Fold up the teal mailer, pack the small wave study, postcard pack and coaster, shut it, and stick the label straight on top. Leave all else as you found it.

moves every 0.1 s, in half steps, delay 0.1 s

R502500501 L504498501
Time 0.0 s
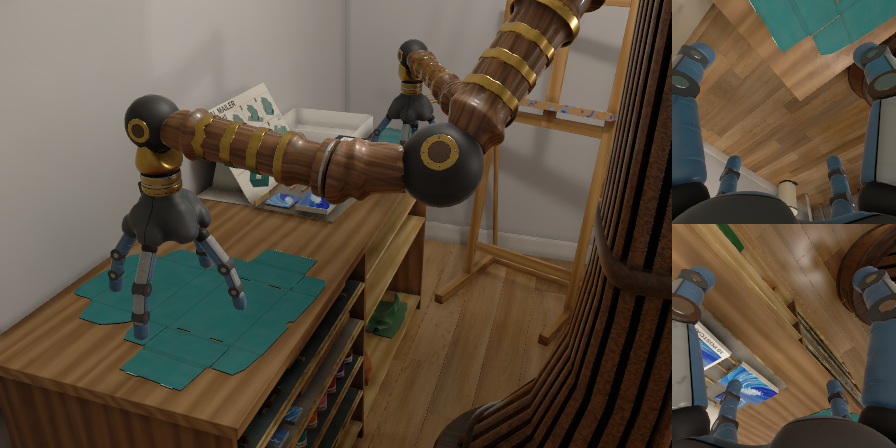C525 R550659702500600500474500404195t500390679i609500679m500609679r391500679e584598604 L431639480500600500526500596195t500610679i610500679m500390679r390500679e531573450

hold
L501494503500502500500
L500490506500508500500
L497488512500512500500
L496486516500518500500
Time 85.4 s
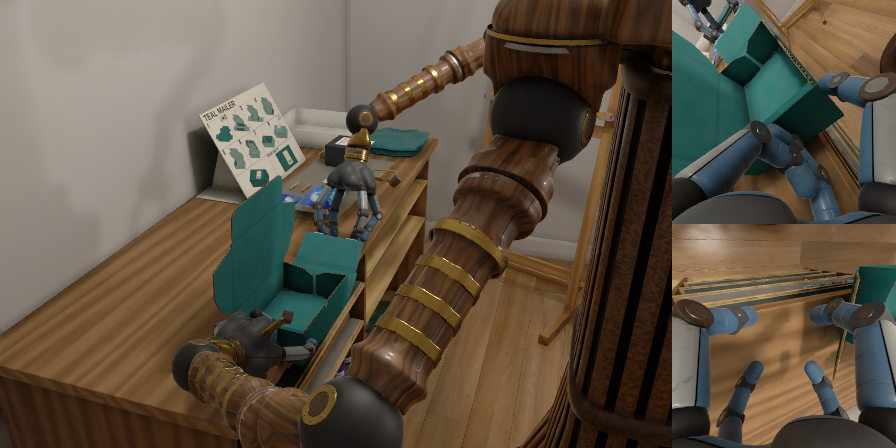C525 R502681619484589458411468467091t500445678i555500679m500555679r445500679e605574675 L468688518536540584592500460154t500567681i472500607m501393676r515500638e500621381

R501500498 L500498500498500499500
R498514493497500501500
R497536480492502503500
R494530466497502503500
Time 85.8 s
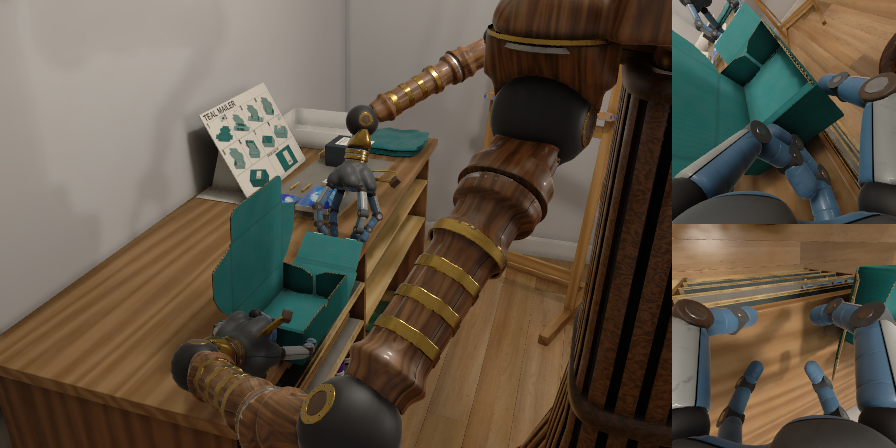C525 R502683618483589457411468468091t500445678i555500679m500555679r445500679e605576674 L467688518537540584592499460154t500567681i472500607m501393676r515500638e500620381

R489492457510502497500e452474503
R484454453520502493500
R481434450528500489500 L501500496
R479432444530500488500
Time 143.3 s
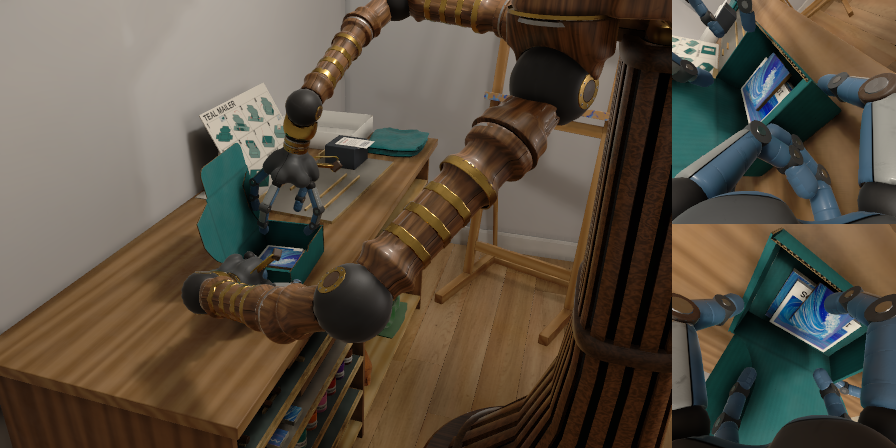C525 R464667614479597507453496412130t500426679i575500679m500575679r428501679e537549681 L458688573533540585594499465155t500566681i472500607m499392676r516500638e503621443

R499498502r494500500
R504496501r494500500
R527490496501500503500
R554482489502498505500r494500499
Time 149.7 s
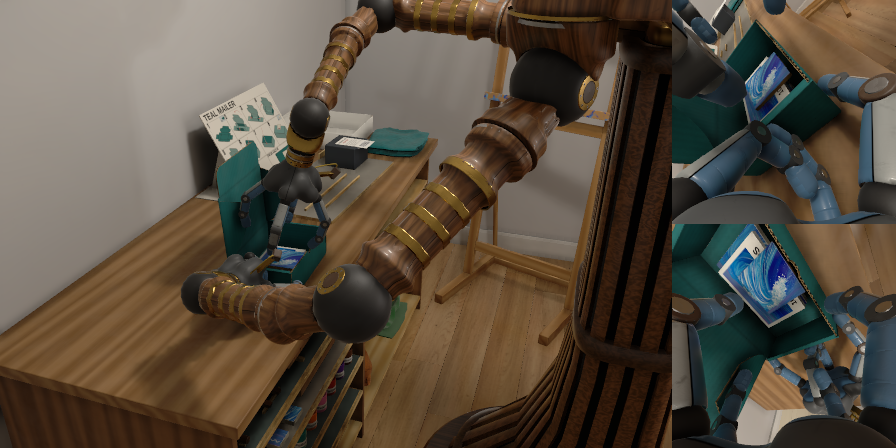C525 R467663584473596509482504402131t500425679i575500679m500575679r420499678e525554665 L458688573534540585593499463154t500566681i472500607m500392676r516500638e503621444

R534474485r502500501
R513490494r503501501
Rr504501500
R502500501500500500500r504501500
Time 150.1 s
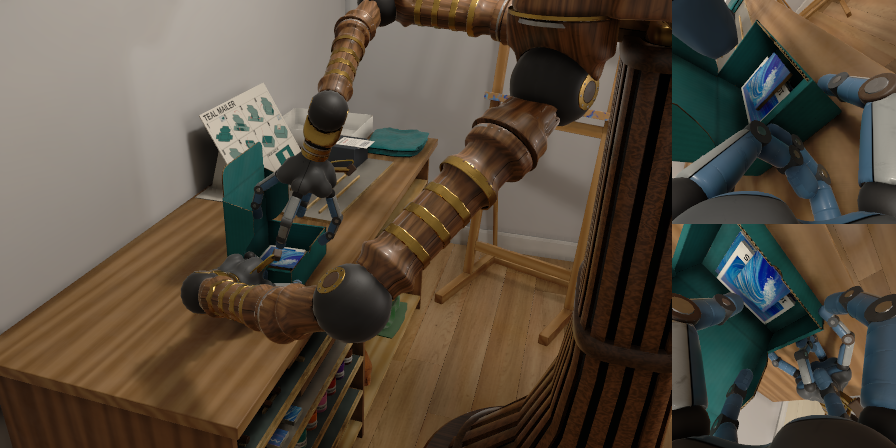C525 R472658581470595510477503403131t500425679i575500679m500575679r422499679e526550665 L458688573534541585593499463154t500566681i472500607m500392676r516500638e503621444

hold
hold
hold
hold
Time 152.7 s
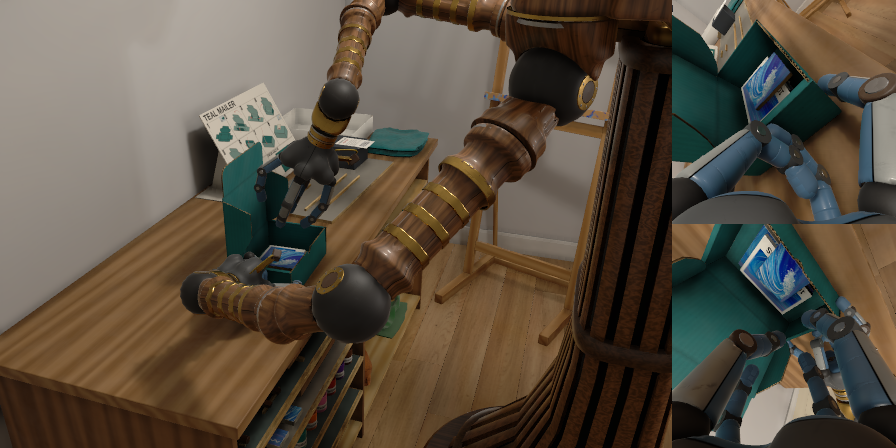C525 R470647587458590513474502403032t500490679i542500688m500541688r435500679e528544668 L458688573534540585593499463154t500566681i472500607m500392676r516500638e503621444

R487412551508506535500i487500497m500486496e529448524
R479414548508506533500t500502499i487500497m500486496e527452519
R462418541509504531500t500504498i487500497m500488497e521460512
R447424537509504531500t500504497i488500497m500489497e515468506
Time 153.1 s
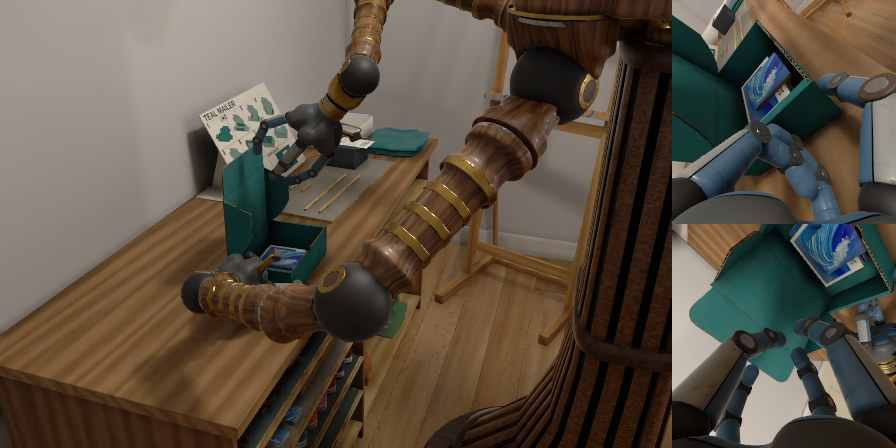C525 R465628598438576520470500405014t500491678i527500685m500525684r435500679e535532674 L458688573534540585593499463154t500566681i472500607m500392676r516500638e503621444

R434430532508502529500i488500496m500489496e508476497
R425440527509500527500i488500495m500490496e501488496
R418466528508500524500t500501499e492506493
R418492528506500522500
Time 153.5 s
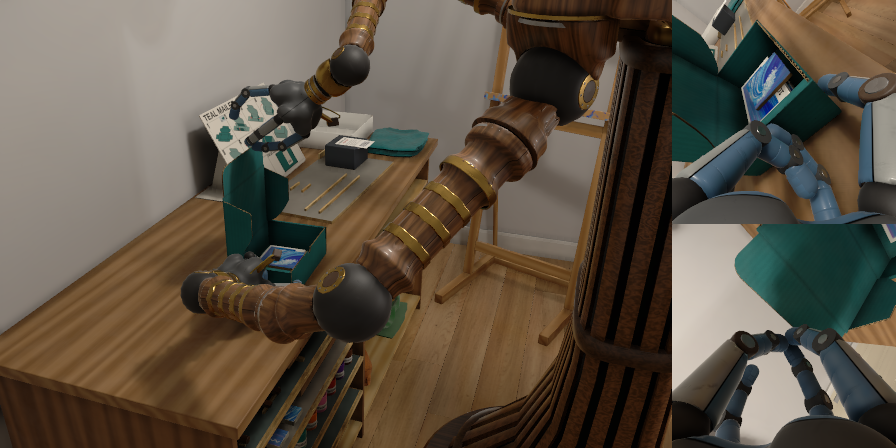C525 R449614605424560525469500405000t500495676i515500681m500513680r435500679e538525675 L458688573534541585593499463154t500566681i472500607m500392676r516500638e503621444

R449500521505500515500
R486500508t500499500
R504500501t500497502
Rt500495504
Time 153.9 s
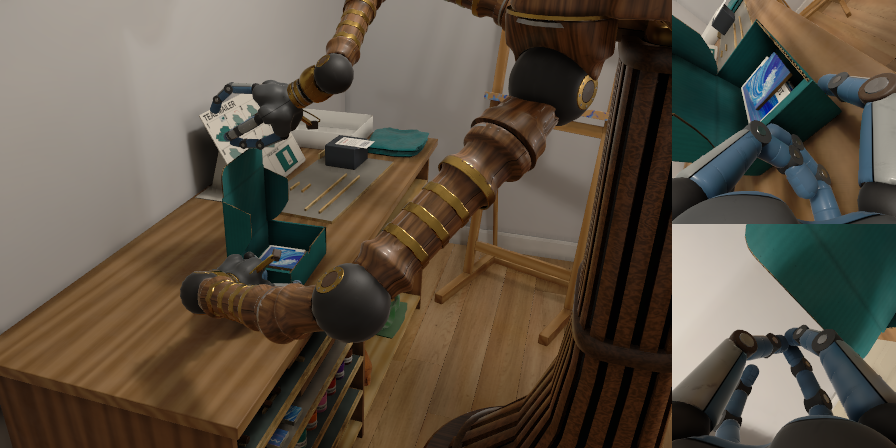C525 R439613608419553527469500405000t500495675i514500681m500512680r435500679e536528674 L458688573534541585593499463154t500566681i472500607m500392676r516500638e503621444

R504502501
R509514499
R514524497
R519522495
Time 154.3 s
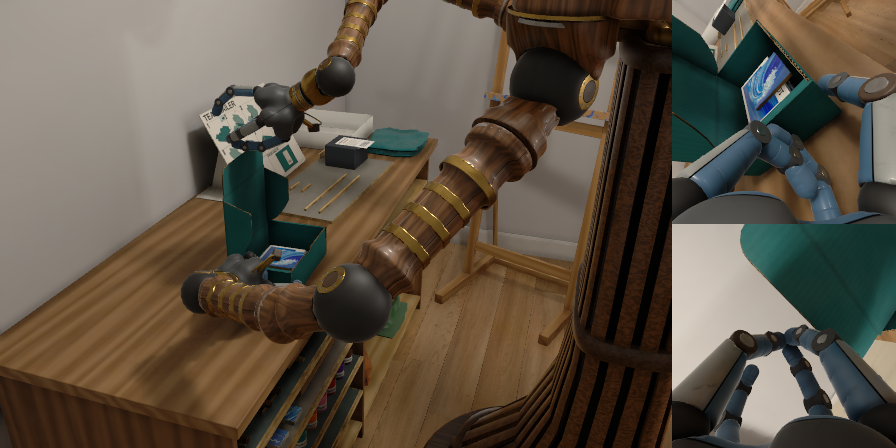C525 R440616608419553526469500405000t500491678i514499681m500511679r435500679e536530674 L458688573534541585593499463154t500566681i472500607m500392676r516500638e503621444

R524516494e493512495
R526512493501500503500e493510495
R526512493502500505500e493514497
R526516495502500507500e491518494
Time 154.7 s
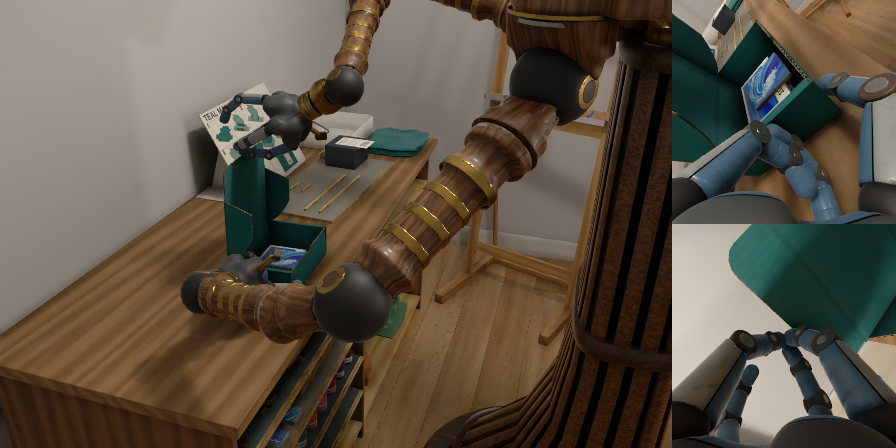C525 R445619606418551527469500405000t500491679i513500680m499511679r435500679e535532673 L458688573534541585593499463154t500566681i472500607m500392676r516500638e503621444

R524522494502500507500i494500498e488524491
R526532495502500505500i493499497
R526540495502500505500
R521550495
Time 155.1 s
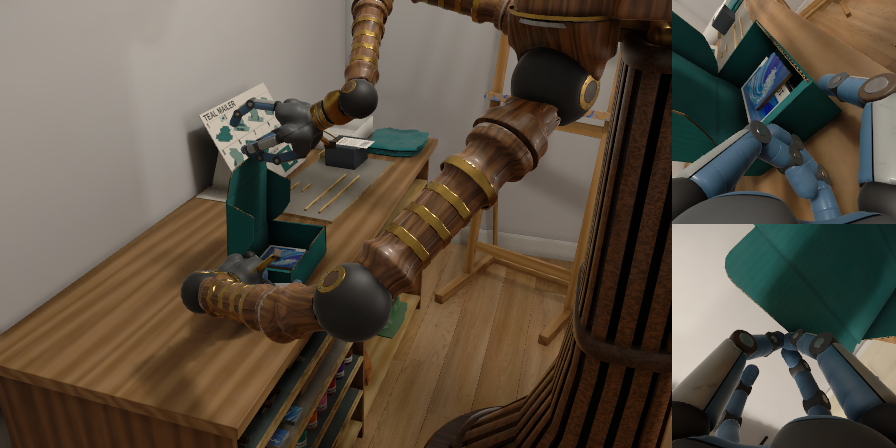C525 R450621605415546527469500405002t500490679i508501678m497512680r435500679e533536672 L458688573534541585593499463154t500566681i472500607m499392676r516500638e503621444

R516554498i500498500
R516548498t500505497i514497507
R516542498498500493500t500508496i515496508e492524493
R519538497494500483500t500505497i515495508e500510500
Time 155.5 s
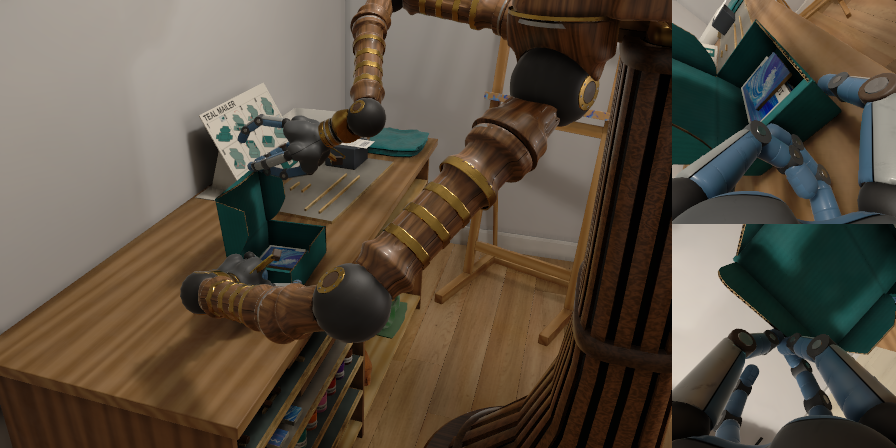C525 R454631603416546527469500405009t500486681i502501674m498515681r435500679e531543671 L458688573534540585593499463154t500566681i472500607m499392676r516500638e503621444

R520532497491502475500t500504498i516495508e508500514
R518524498491502469500i513497507e510490513
R513516499490500466500i509499505e514480514
R507512498488500465500i506500503e515478517
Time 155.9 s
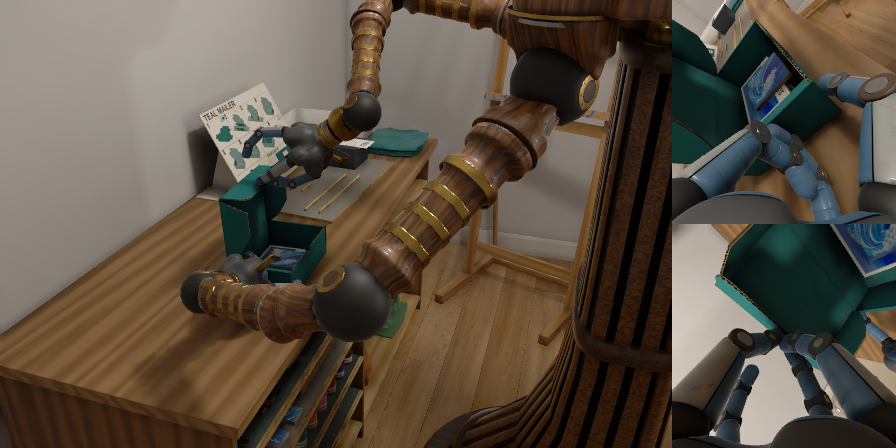C525 R457638602426563525469501405009t500486681i505500676m499515681r435500679e531543673 L458688573534540585593499463154t500566681i472500607m500392676r516500638e503621444

R502508501486500464500i504500502
R499506502487500463500t500507497
R497504503487500463500t500510495
R497504503488498465500t500507497i502499501m502494498e505492504
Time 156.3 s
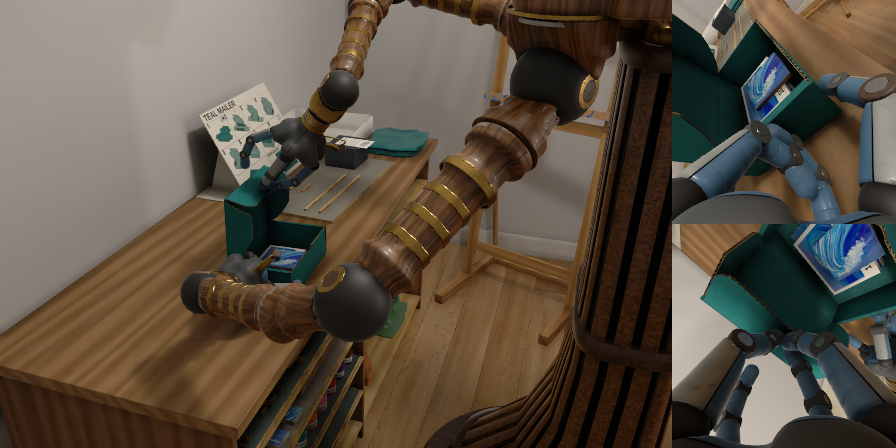C525 R458640602445582519468501405007t500487680i508501678m498514680r435500679e534538675 L458688573534540585593499463154t500566681i472500607m499392676r516500638e503621444

R499504504488498465500t500503498m503492497
R499504502488500465500t500502499m506489495
R501506503488502465500m507487493
R504508501486500464500m508487493e491522494
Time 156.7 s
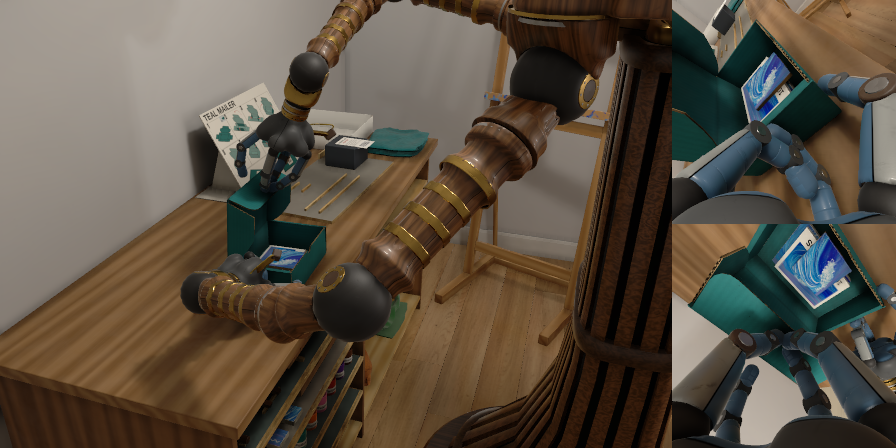C525 R459641602468594511469501405005t500487680i509500678m499511680r435500679e535537676 L458688573534540585593499463154t500566681i472500607m499392676r516500638e503621444

R509512499486500464500t500504498m503495497e485528488
R519518497488500465500t500506497m501498499
R529526492489500468500t500507496m499500500
R539536489t500509495m500499499
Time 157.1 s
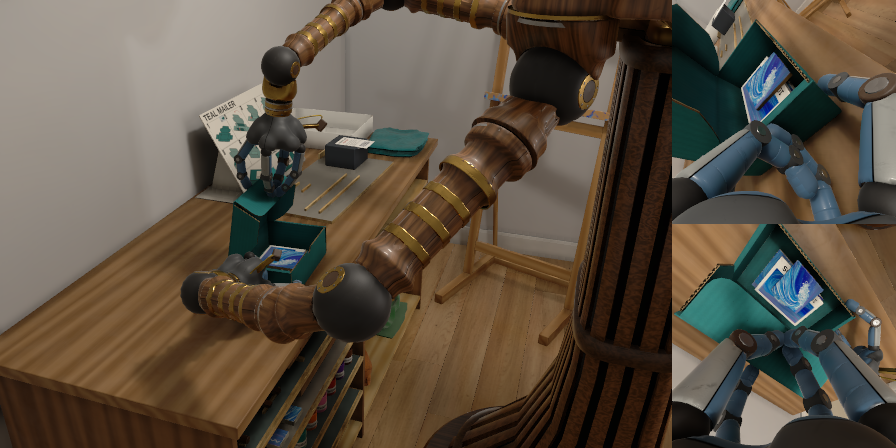C525 R462645601493600502469500405002t500489680i512500679m500510679r435500679e533542675 L458688573534541585593499463154t500566681i472500607m499392676r516500638e503621444

R544540487499500497500t500504498e497524501
R544542487506500513500t500501500r501500500e501504503
R543542489509500527500m502499499r503500499e503496503
R540546490510500534500r504500499e503496503
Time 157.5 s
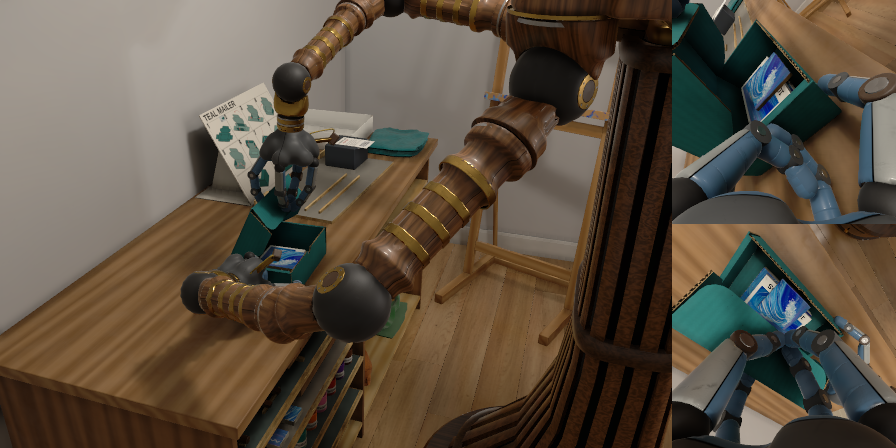C525 R470653598491600504469501405001t500489680i512500680m500510679r434500679e533546675 L458688573534541585593499463154t500566681i472500607m500392676r516500638e503621444

R536546490509500531500t500501499r505501499
R522530494505498519500m501499500r505501500
R510512497m500499500r505501501
Rt500503498r506501501
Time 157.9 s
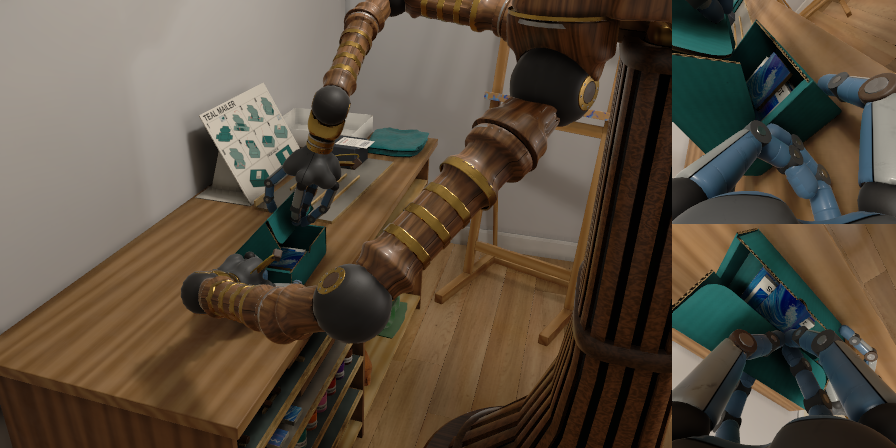C525 R475660596472596509469500405002t500489679i513500680m500510679r435500678e533546675 L458688573534541585593499463154t500566681i472500607m499392676r516500638e503621444

Rt500502499r506501501
R502502501
R507516498499500502500t500501500
R511530498500500504500
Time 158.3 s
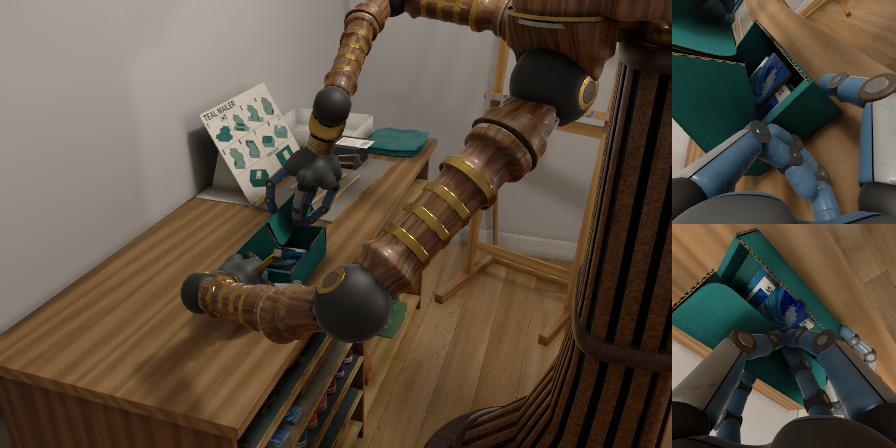C525 R476660596472596509469500405002t500489679i513500680m500511679r436500679e533546675 L458688573534541585593499463154t500566681i472500607m499392676r516500638e503621444

R511538498503500508500t500502499r504501499
R511538500504500512500t500503498e489526489
R511538498503500514500t500505497r502500498
R511538498502500511500t500503498r501499499
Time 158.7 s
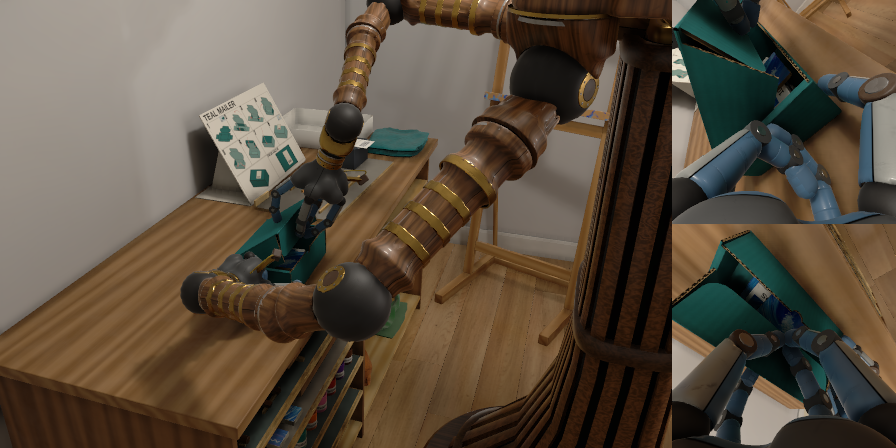C525 R478668596465593511469500405002t500489679i513500680m500511679r437501678e532551674 L458688573534540585593499463154t500566681i472500607m499392676r516500638e503621444

R517532496499500497500t500501500r499498500
R519520497495500485500r498498502
R513510499497500486500
Rt500502499r502499503
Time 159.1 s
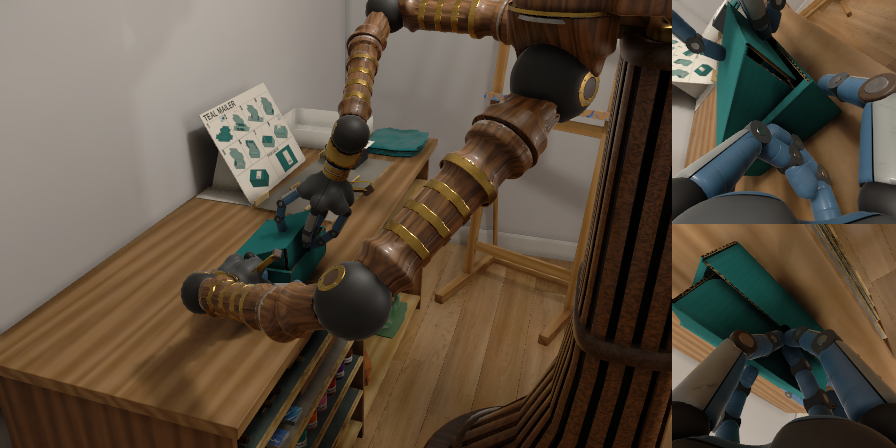C525 R481674594467594510469500405002t500489680i513500680m500511679r433500678e531556674 L458688573534540585593499463154t500566681i472500607m499392676r516500638e503621444

Rt500503498r505499502
Rr508500502
Rr509500499
Rt500501500r509501498
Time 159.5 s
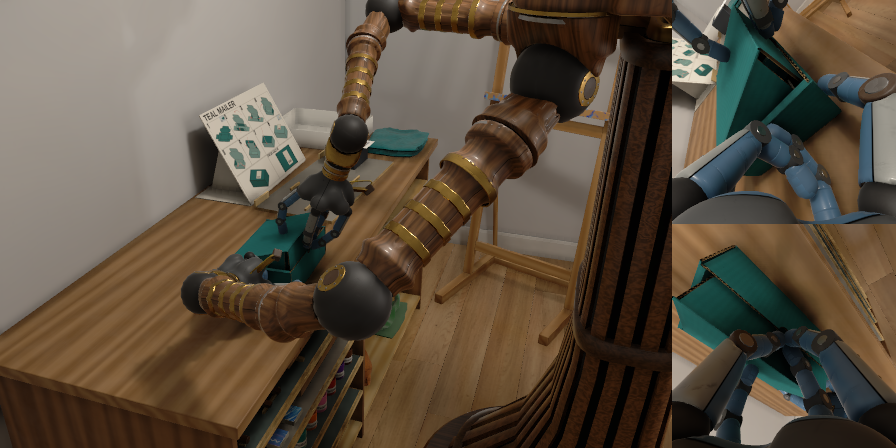C525 R481674594468594510469500405001t500490679i513500680m500511679r434500681e531556674 L458688573534540585593499464154t500566681i472500607m499392676r516500638e503621444

Rr505501498
Rr504501498
Rt500502499r502501498
R502498501497500492500r502501498
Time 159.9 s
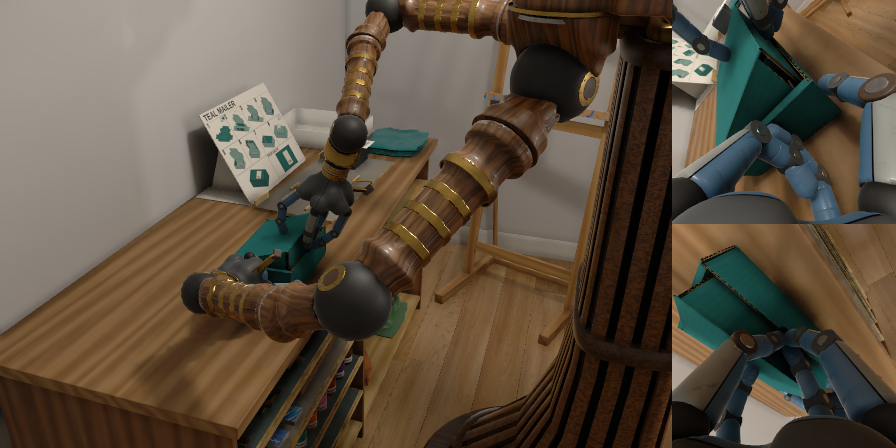C525 R481674595468594510469500405001t500490679i513500680m500511679r435500679e531556674 L458688573534541585593499464154t500566681i472500607m500392676r516500638e503621444

R504496501494500478500r502501498
R504496501490500470500t500501499
R502496501491500473500r505500501
R502498501495500485500t500500499r506499502
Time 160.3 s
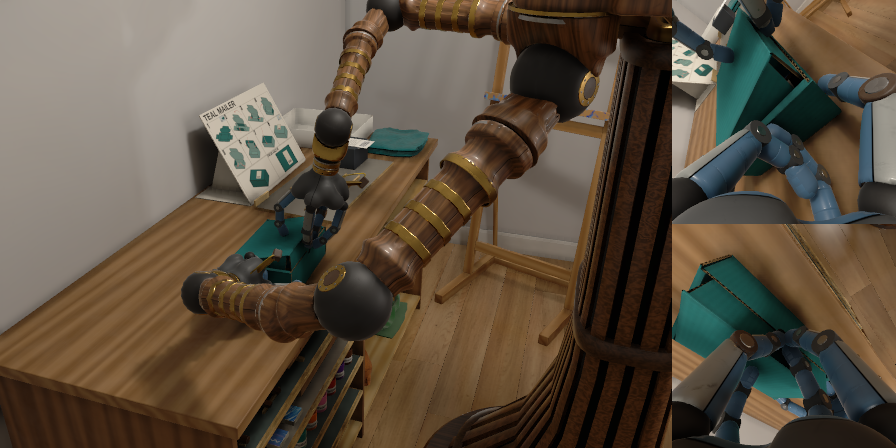C525 R482673594483598506469500405002t500490679i513500680m500511679r434501677e531555674 L458688573534541585593499464154t500566681i472500607m500392676r516500638e503621444

Rt500501500r506498503
Rr506497503
R504498501500500500500 L502498501500500500500
R504500501498500495500r504497500
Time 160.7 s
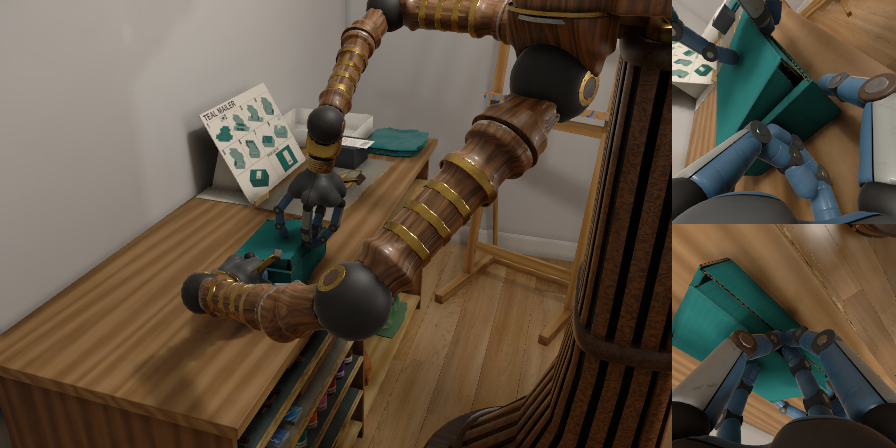C525 R482673594486599505469500405002t500489680i513500680m500511679r436500681e531555674 L458688573534541585593500464154t500566681i472500607m500392676r516500638e503621444

R504500501494500487500t500501499r503498498
R501502503492502477500r497499498
R501504503490502470500r494500497
R494504504491500473500r494500497
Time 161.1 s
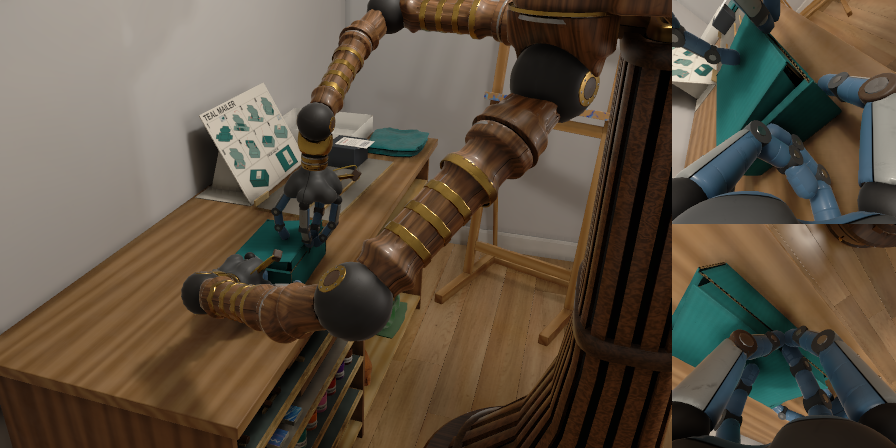C525 R482673594497600501469500405002t500489679i513500680m499511679r435499679e532556675 L458688573533540585593500464154t500566681i472500607m500393676r516500638e503621444

R484506507494500478500r495501498e491526486
R477508508r496501501e491520486
R474510511499500497500r500502503e492514488
R481516510503500510500t500502499r506501503e496504494
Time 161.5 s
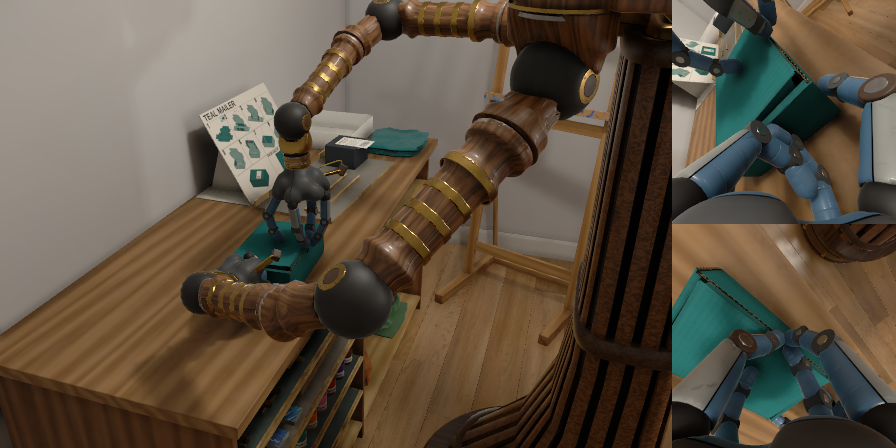C525 R479674595509600497469500405003t500489680i513500680m501511679r433500676e531560673 L457688573533540585593500464155t500566681i472500607m499391675r516500638e503620445

R489518506506500522500r506501503 L506496500
R499514502506500522500r507500503
Rr501499503
Ri496500498r496498501
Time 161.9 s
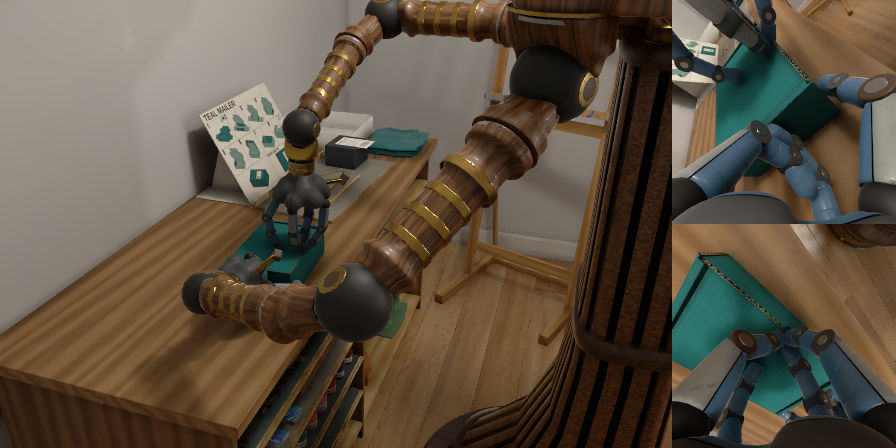C525 R476677596496600501469500405002t500489679i513500680m499510679r440501680e530559673 L458688573533541585593500464155t500566681i472500607m499391675r516500638e503621444

Ri493500497r491497500
Ri490500495r491496498 Lt500497500m501507502
Ri488500495r493497498 Lt500503502m500488494
Ri487500494m502499500r494499497 Lt500501502m500487494
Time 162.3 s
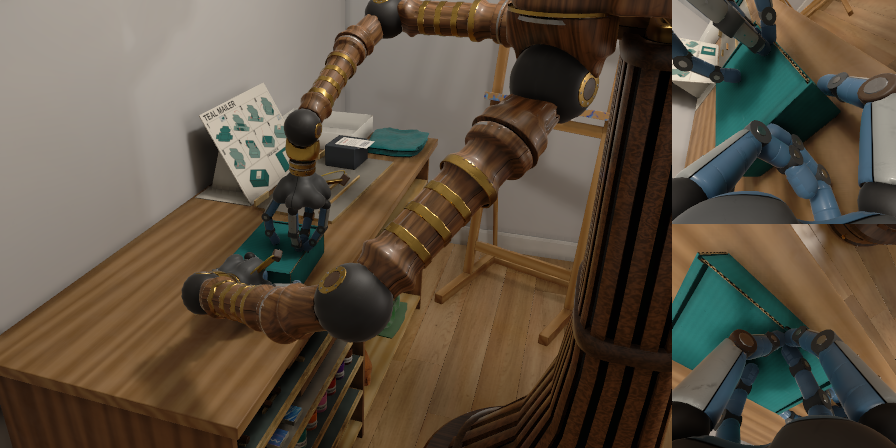C525 R476677596496600501469500405002t500489679i513500680m499510679r434498679e530559673 L458688573533540585593500464156t500566681i472500607m499390675r516500638e503621444

Rt500501500i486500493m503499499r500502499 Lt500500502m500487493
Rr502502500 Lt500512500m500493498
Ri493500495m504498499r503502501 Lt500520498m501503503
Ri496500497m502499499r503501501 Lt500524498m501505505
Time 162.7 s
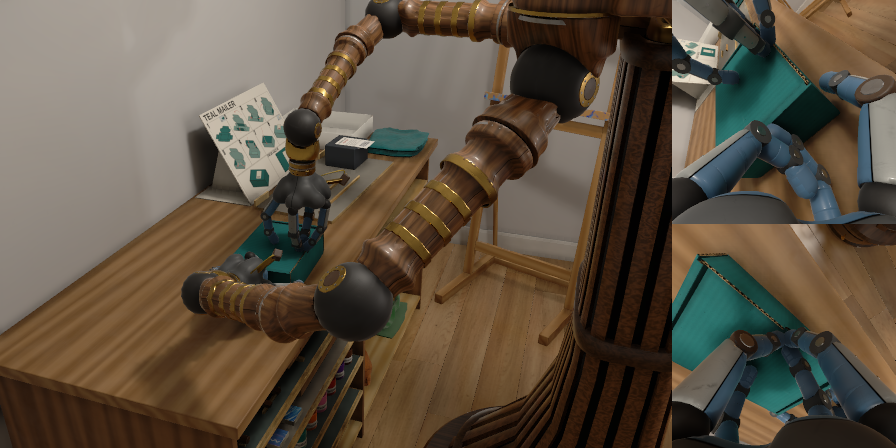C525 R476677596497600501469500405001t500490679i512500680m499511679r433499678e530559673 L458688573534540585593499464172t500569683i472500607m499377669r516500638e503621444

Ri497499498m501499500 Lt500519498
Rt500501499i497499499 Lt500514498m500503503
Ri497499499 Lt500512498m500500501
Lt500509498
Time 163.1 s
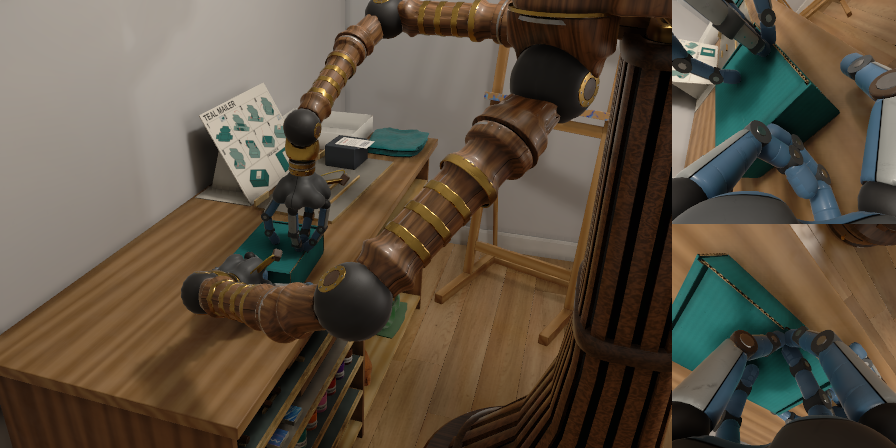C525 R476677596497600501469500405001t500490679i513500680m499510679r435500679e530559673 L458688573534540585593499463195t500598680i472500607m500382674r516500638e503621444

Rm502499499 Lt500507499
Rm502498499 Lt500507499
Rt500501500
Rm501499499
Rm501499499 Lt500501500
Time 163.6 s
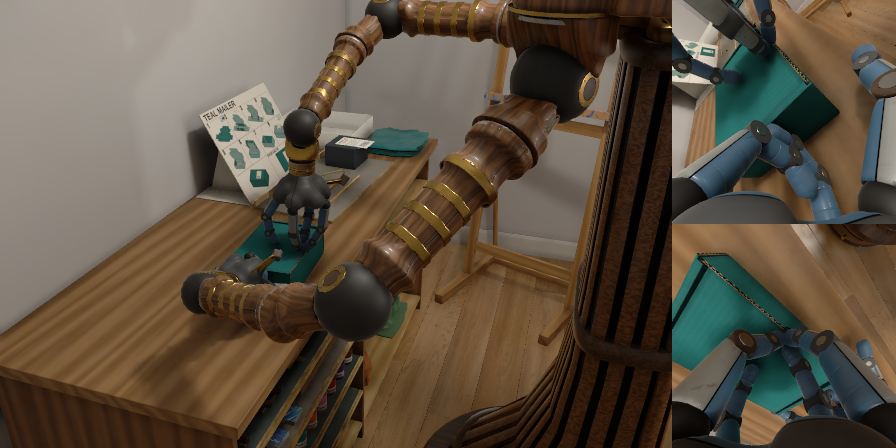C525 R476677596497600501469500405001t500489679i513500681m499510679r435500679e530559673 L458688573534540585593499463195t500609679i472500607m500381674r516500638e503621444

Rt500501499i497500498m501499500 L505498504
Rt500502498
hold
Rt500501499 Lm500500501
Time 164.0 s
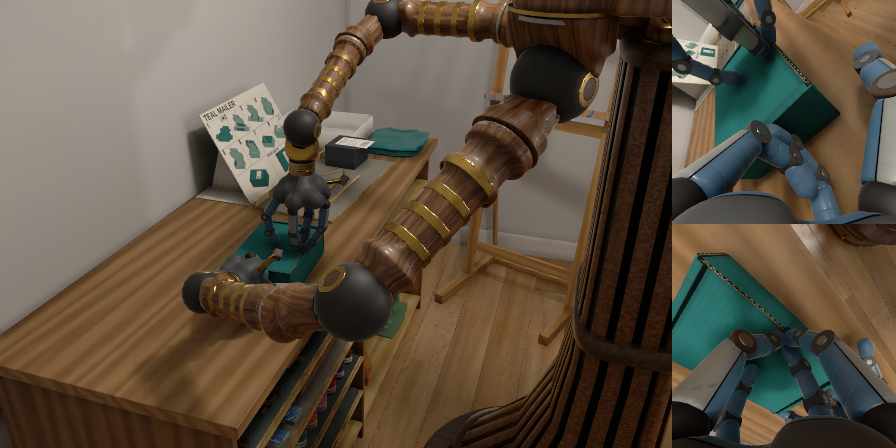C525 R476677596497600501469500405001t500490678i513500680m499510679r435500679e530559673 L458688573534540585593499464195t500610679i472500607m500381674r516500638e503621444

Rt500501500m501499499
R504490501501500503500t500486501i511500498m501515499r527500502 L498494493
R504456506504496512500t500487500i512500499m501519499r537500501 L490486464m500502501
R511432517508490518500t500488500m500515500r536500499e513438516 L483474440499500504500e502478473
R523444541514482518500m500506501e520436521 L474458434496502509500m500501500e496460466
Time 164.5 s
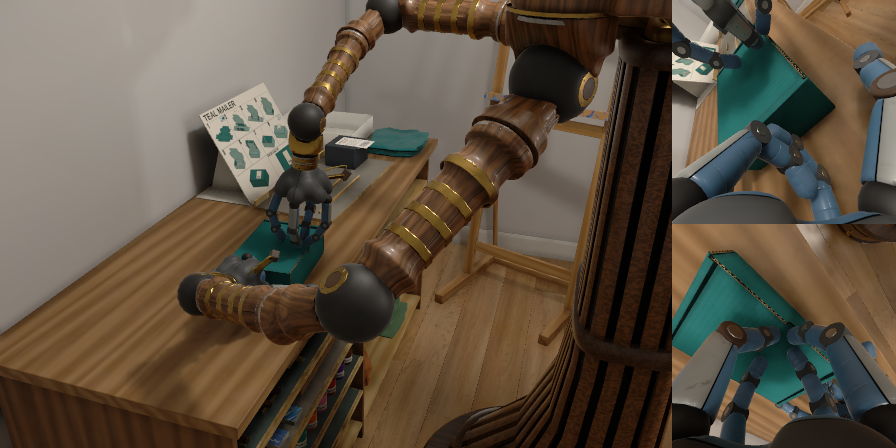C525 R476671597491600503471500404025t500478679i521500678m500522678r461500681e531556674 L456687568533541585593500464195t500610679i472500607m500381675r516500638e504620442

R534470561518474514500i502500500e526450527 L470446445493506517500e484448470
R538488573520472510500e528462528 L468440466489508523500
R538494577519472507500e528464526 L469438486486512529500
R538496577519472507500e530464527 L474442496488516532500m500499500
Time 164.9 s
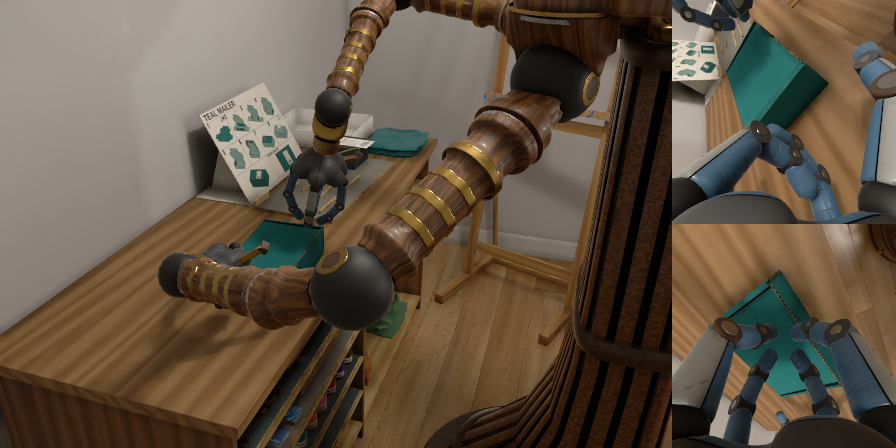C525 R483665611479597513489511401030t500475679i524500679m500525679r475500679e537543680 L450675558530550581591511459195t500610679i472500607m500382675r516500638e502609434

R541496576520470508500 L481448503488518530500
R542494574520470508500 L487456506492522527500
R542494574520472508500 L492464510492526525500
R542494574520472510500e551502546 L497470514493528523500
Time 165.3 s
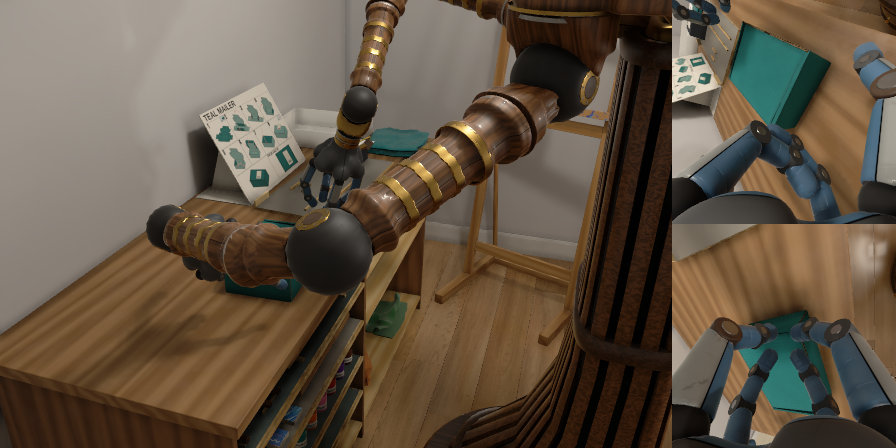C525 R491664628469593521511525404030t500475679i525500679m500525679r475500679e545535687 L445666558530563572579526445195t500610679i472500607m500381675r516500638e495596433

R539496575520472510500e563514559 L500474517494528521500
R541496576519472507500e571520560 L502478518495528519500
R541496576520472508500e569508553 L502478518495530519500
R541496576520472510500e577506551 L502480518495530519500
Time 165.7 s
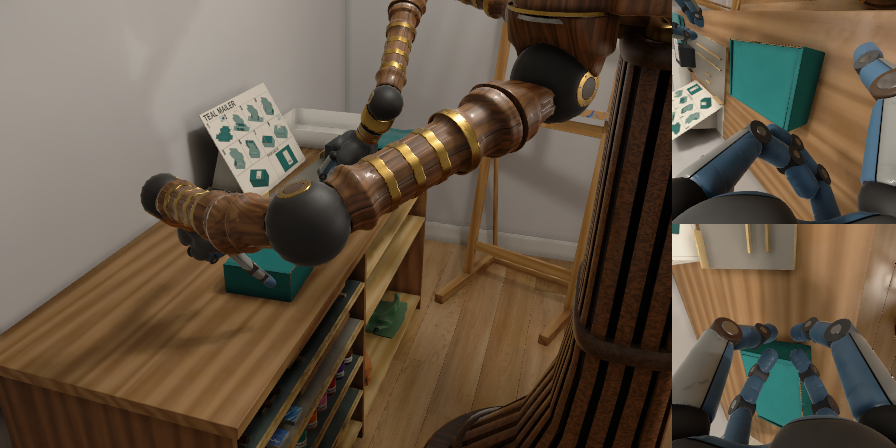C525 R499663644459587526529540413030t500475679i525500679m500525679r475500679e559536699 L445661561533571562560535428195t500610679i472500607m500381675r516500638e489588439

R539496575520472510500e588514554 L503482519495530517500
R541498576520472508500e604528558 L507484520495530517500
R542498579520472508500e614528553 L507484520495532517500
R541498581522472509500e619526547 L507484520493532517500
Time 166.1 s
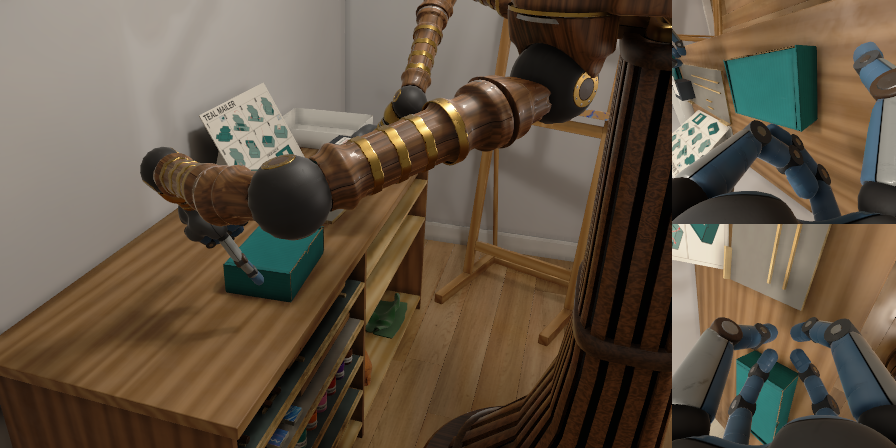C525 R507662661447580528544554428030t500475679i525500679m500525679r475500679e579539711 L445658565536577552537539416195t500610679i472500607m500381675r516500638e483582446

R541500581522472509500e628530539 L507486520493532517500
R541500583523474507500e631526532 L507488520495532517500
R539500586526476506500e639532524 L507486520496532516500
R539502588528476506500e641538514 L508486518496530516500
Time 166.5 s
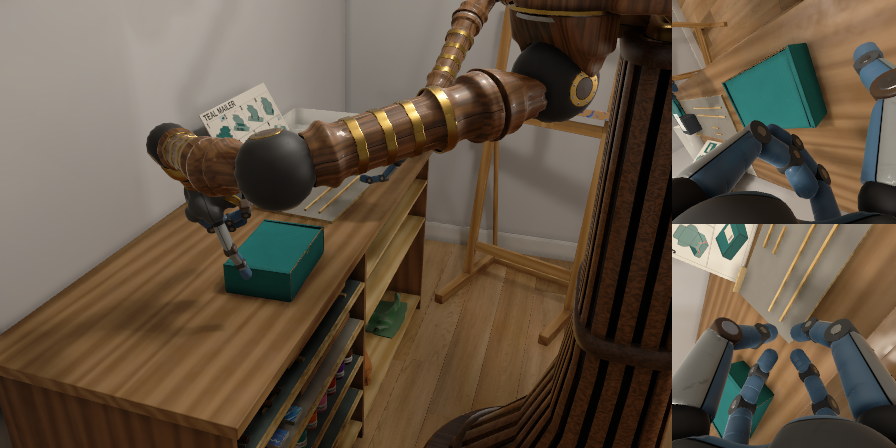C525 R515661679438572530554567449030t500475679i525500679m500525679r475500679e607543719 L447655569537584539510539408195t500610679i472500607m500381675r516500638e478576454

R540506589528478506500e636542504 L508488518495530517500
R540506591528480505500e617528496 L508486518495532517500
R537506592530480505500e608532488 L510488519495532517500
R536508594531482503500e600530485 L506488517495532517500
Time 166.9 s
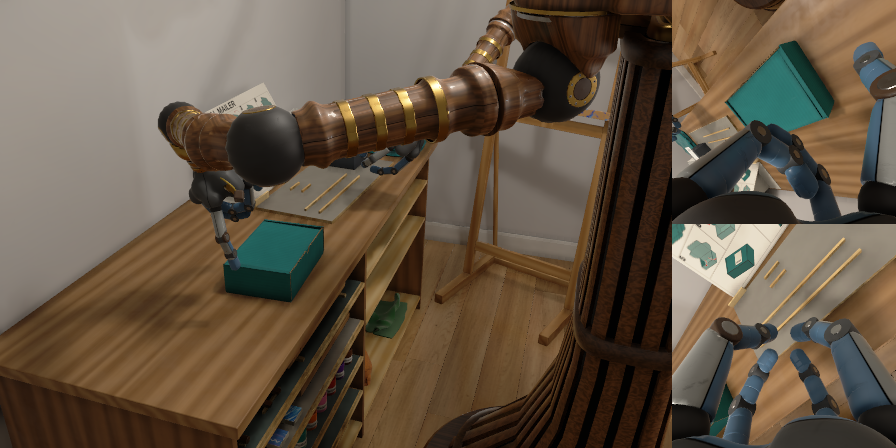C525 R523663699430564533558577474030t500475679i525500679m500525679r475500679e635550720 L448652573534590528483535408195t500610679i472500607m500381675r516500638e474571462

R539510593531484503500e581522485 L508488518496532516500
R538508594533484504500 L508486518495532517500
R536510594533484504500 L508488518495530517500
R535510593531486503500 L508486518495530517500e490470541
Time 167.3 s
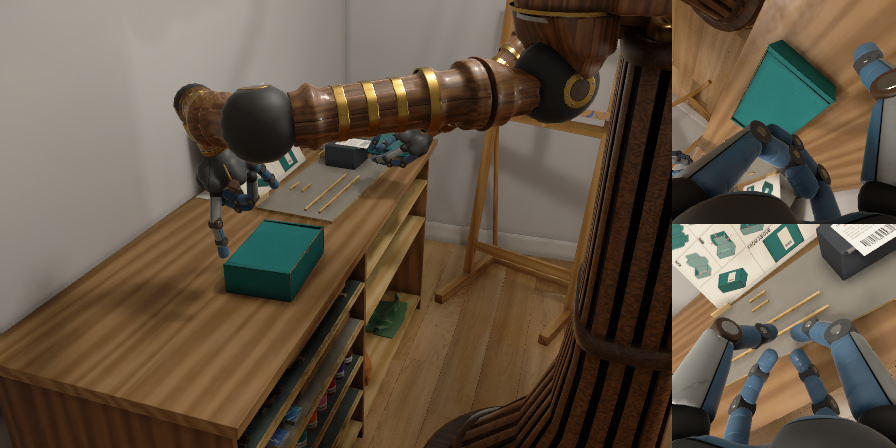C525 R530665721424553538558581502030t500475679i525500679m500525679r475500679e654554717 L449650577528595517457528414195t500610679i472500607m500381675r516500638e471566470

R537510592531486503500 L508486518494532515500e490470541
R537508592533484504500 L509488521496532516500
R537510592533484504500e545548479 L512490520495530517500
R533504590531486503500e536546480 L511482521495530517500
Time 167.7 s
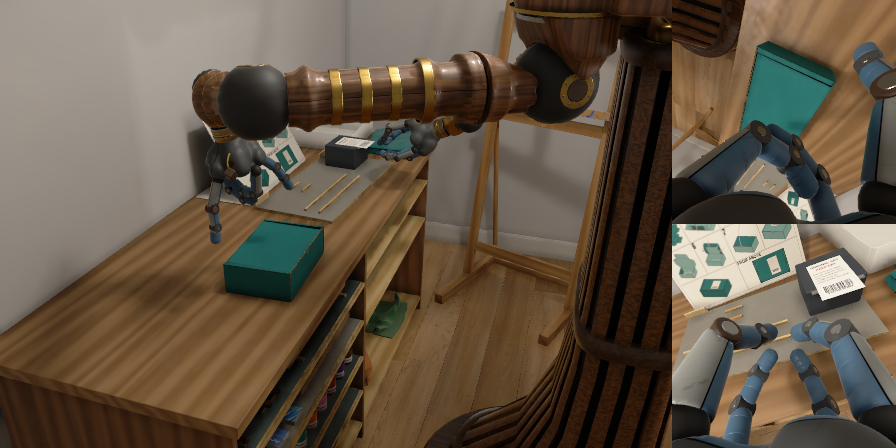C525 R538667742419542540555579528030t500475679i525500679m500525679r475500679e668562712 L450648582519598508435519427195t500610679i472500607m500381675r516500638e469560477

R533508586529486503500e532556478 L510488523496530516500
R535510587532486502500e504530495 L512490529497528514500
R532508583529486503500e479512509 L515488534497528514500
R520502553519490501500 L520486553497524514500
